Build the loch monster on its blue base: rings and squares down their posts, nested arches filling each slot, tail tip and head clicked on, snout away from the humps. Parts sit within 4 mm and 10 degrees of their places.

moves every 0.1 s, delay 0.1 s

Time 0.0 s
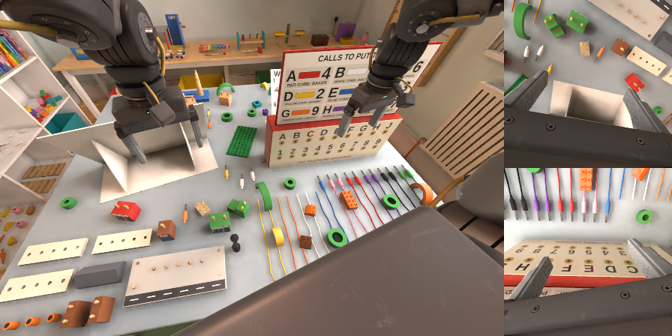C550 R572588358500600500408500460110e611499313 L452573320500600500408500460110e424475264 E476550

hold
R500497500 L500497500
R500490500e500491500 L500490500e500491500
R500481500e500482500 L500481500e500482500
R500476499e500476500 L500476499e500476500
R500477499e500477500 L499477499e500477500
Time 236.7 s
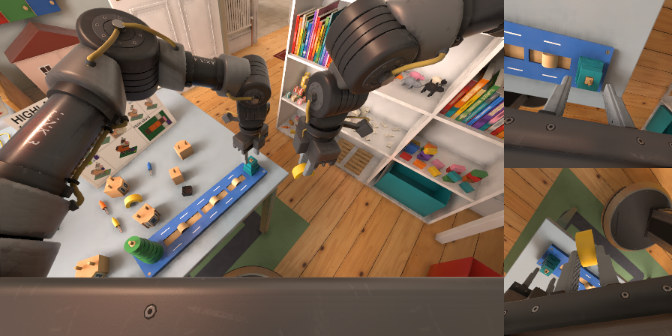C555 R529599317500600500520500402024e586506315 L493628350499600501570500572046e442533327 E500555

R497500501500499500500 L451474479499507500500
R486506505500495500500 L444482476499508500500
R473513510500491500500 L443485476499508500500
R461519516500486499500 L442485475499507500500
R453522519500484499500 L442486475499507500500
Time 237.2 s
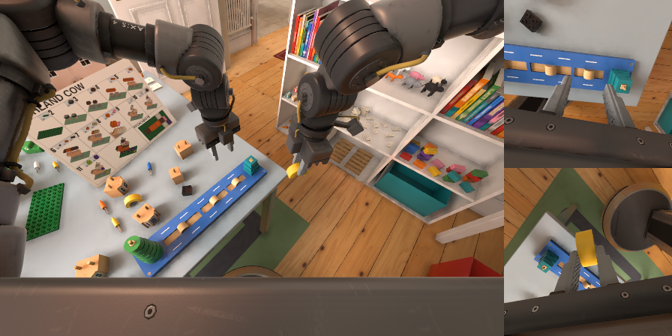C555 R526600318500600500525500403024e581508318 L472614341499600502576499564046e416521323 E500555

R449523520500482500500e447517513 L443486475499508500500e443486477
R449524520501482501500e447517509 L443486475499508500500e444487472
R450524521501482501500e447518505 L444485475499508500500e444490468
R450525521501482500500e446520502 L444485475499508500500e445493464
R452528520500481500500e448522500 L443485476499508500500e449487458
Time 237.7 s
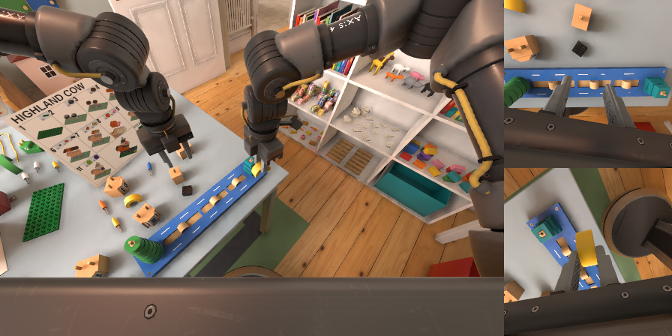C555 R499613329501600499554499416024e554517324 L441606328500600501585499553046e386514311 E500555

R458532516500482500500e453525498 L444486476499507500500e454487455
R471536512501489501500e466528499 L454489480499506501500
R484539507e479530501 L466491484499505501500
R494538504e488528502 L482495491
R499532502
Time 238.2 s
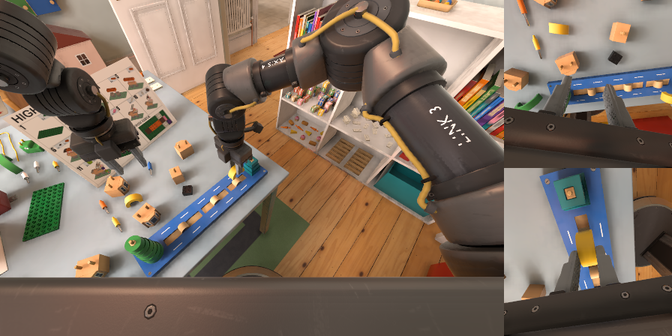C555 R482630336501600499572498431024e534531324 L417599317500600501591500542046e365511291 E500555

R501520500
L500500500
hold
hold
hold
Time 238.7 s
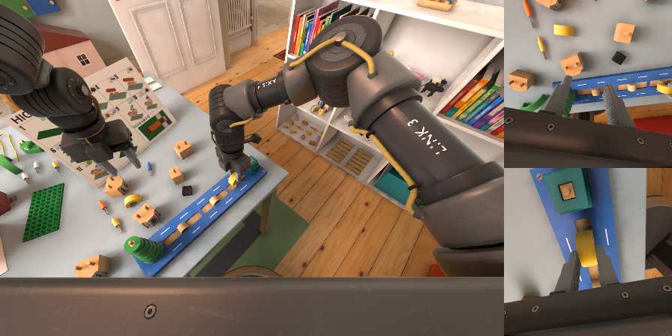C555 R481639336500600499572499431024e532537324 L415599316500600500591500542046e363511289 E500555

hold
hold
R501500500
hold
R501500500
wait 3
R500508500
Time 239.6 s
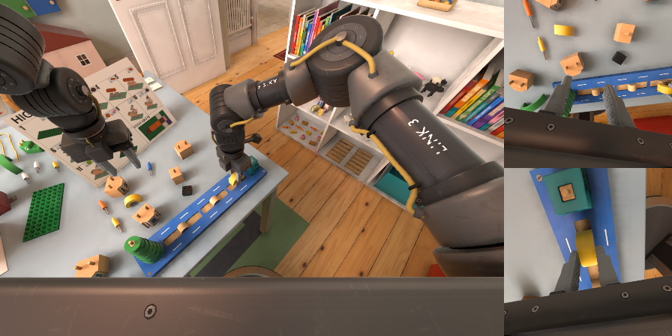C555 R481639336500600499572499431024e532537324 L415599316500600500591500542046e363511289 E500555

R499515501500499499500e495516500
R499517501e497519501
R499512501500500500500e500515501
R500507500e503509502
hold
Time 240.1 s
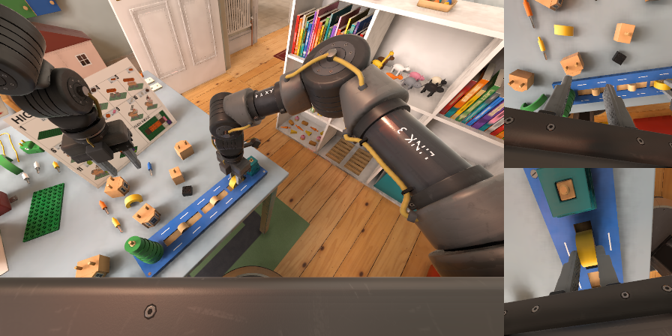C555 R481645337501600499573498431024e531544324 L415599316500600500591500542046e363511290 E500555

hold
hold
R500501500500500500512 L500500500500500500497
hold
hold
hold
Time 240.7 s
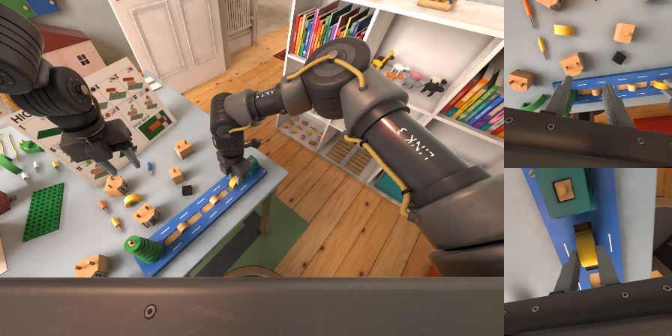C555 R481645337501600499572499431032e532544325 L415599316500600500591500542043e363511290 E500555

R500497500 L499501500500498500500
R501484500 L493508501500487500500
R502469499 L486516501500473500500
R508456497500499500500 L480523502500460500500
R516450493 L477527502500453500500e486520494
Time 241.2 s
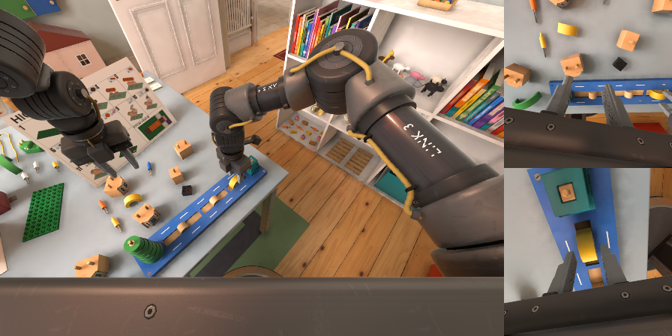C555 R481639337501600499572499431036e533540325 L412602316500600500582500558043e361514289 E500555

R530453488500497500500 L476530502500449500500e485521493
R541461482500495500500 L476530503500448500500e486521492
R547468480499494500500 L476529503500449500500e486522491
R549471480499494500500 L477529503501449500500e489521492
R550471479499494500500 L479528502501449500500
